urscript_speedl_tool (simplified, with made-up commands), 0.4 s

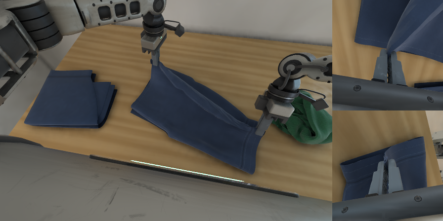R 305 438 159, -8 87 -49, -36 -48 -80, 5. L -40 410 441, -1 100 -5, -37 -5 -93, 4. Base. Head 10 62. Camera 502, 0 88 47, 100 0 0

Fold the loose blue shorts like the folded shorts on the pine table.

right: speedl(in_tool([0.006, -0.012, 0.000, -0.64, 0.15, 0.01]), a=5)
right: rq_move(249)
left: speedl(in_tool([0.004, -0.014, 0.024, -0.19, 0.03, 0.00]), a=5)
left: rq_move(244)
set_base([0.000, 0.000, 0.000])
set_head([0.00, 0.00])
